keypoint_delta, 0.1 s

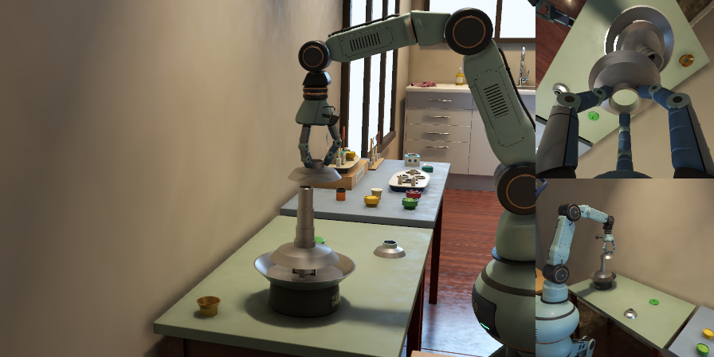R 116 300 1595, 1 100 0, -100 1 7, 42, tips 0 -28 146, 25 15 147, -25 14 147. Base. Camera 650, 0 21 98, 100 0 0

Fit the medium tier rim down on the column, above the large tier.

R484513461485501500513501495t500510496i484493494m515493494 B500500500
